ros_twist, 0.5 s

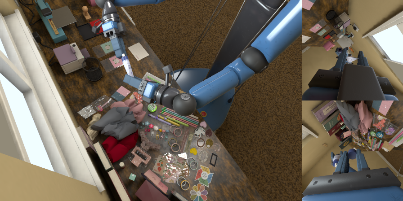R 564 -102 999, 16 85 -50, -58 -32 -75, 25. L 595 40 1031, 40 -88 -26, 64 6 77, 34. Camera 770 406 1708, -26 -34 -90, -85 52 5

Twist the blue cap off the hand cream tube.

right_twist: {linear: {x: -0.004, y: -0.032, z: -0.145}, angular: {x: -0.57, y: 0.90, z: -0.70}}
right_gripper: {position: 0.014}
left_twist: {linear: {x: 0.000, y: 0.000, z: 0.000}, angular: {x: 0.00, y: 0.00, z: 0.00}}
left_gripper: {position: 0.026}
